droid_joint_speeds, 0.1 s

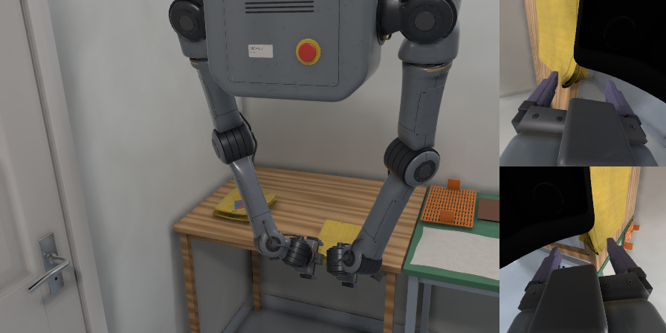R joints 18 0 -135 35 47 -54 10, 307 -62 10, 82 0 -57, 57 0 82, 88. L joints 18 0 -135 36 47 -54 11, 308 62 9, 82 0 -58, -58 0 -82, 90. Torso joints 698. Base. Camera -988 -360 841, 84 41 -36, 42 -91 -5

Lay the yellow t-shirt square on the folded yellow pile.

[-0.05, -0.03, 0.35, -0.20, -0.06, 0.32, -0.15, 0.06, -0.06, -0.01, 0.39, -0.20, -0.03, 0.35, -0.20, 0.04, 0.005, 0.000, 0.000, 0.00]
